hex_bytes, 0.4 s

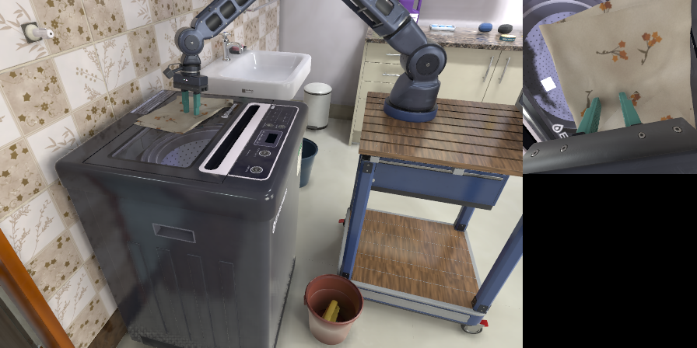R -248 457 1066, -7 99 -13, -88 0 47, 33. Camera 1391, -1 56 83, 100 1 0

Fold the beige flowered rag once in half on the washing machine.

4829497787B77FE9B1B24
